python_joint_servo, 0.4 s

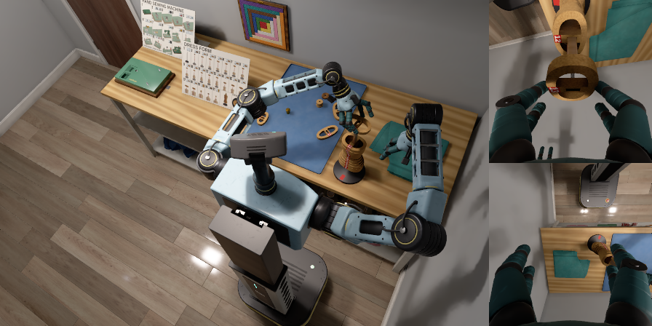R joints 15 134 11 108 -40 99 111, 333 -342 491, 0 0 -100, 0 100 0, 112, tips 19 -66 131, 19 66 131, -19 66 131, -19 -66 131. L joints 97 3 -77 62 -66 78 47, 488 -146 387, -13 -58 -80, 97 -23 1, 62, tips 20 41 131, 19 -37 131, -19 -47 131, -19 47 131. Torso joints 758. Base. Camera -330 -334 1504, 37 38 -85, 50 -85 -16
right.servo_j([0.265, 2.343, 0.190, 1.885, -0.690, 1.732, 1.929])
right.gripper.move(0.112)
right.move_thumb(0.019, -0.066, 0.131)
right.move_index(0.019, 0.066, 0.131)
right.move_middle(-0.019, 0.066, 0.131)
right.move_ring(-0.019, -0.066, 0.131)
left.servo_j([1.686, 0.053, -1.337, 1.085, -1.149, 1.354, 0.818])
left.gripper.move(0.062)
left.move_thumb(0.020, 0.041, 0.131)
left.move_index(0.019, -0.037, 0.131)
left.move_middle(-0.019, -0.047, 0.131)
left.move_ring(-0.019, 0.047, 0.131)
torso.move(0.758)
base.move(0.000, 0.000, 0.000)

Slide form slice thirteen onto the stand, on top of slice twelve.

right.servo_j([0.266, 2.343, 0.190, 1.885, -0.690, 1.732, 1.929])
left.servo_j([1.607, 0.086, -1.379, 1.154, -1.189, 1.278, 0.807])
left.gripper.move(0.047)
left.move_thumb(0.019, 0.032, 0.130)
left.move_index(0.019, -0.022, 0.129)
left.move_ring(-0.019, 0.048, 0.131)
